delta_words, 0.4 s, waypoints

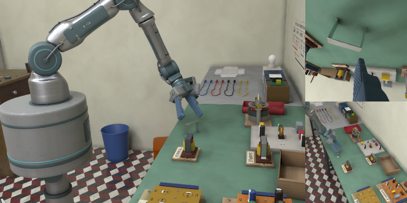R 169 451 1305, 44 69 -57, 79 0 62, 83. Camera 540, -2 28 96, 100 6 0

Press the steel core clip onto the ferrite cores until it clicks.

R right 1 down 40 away 2
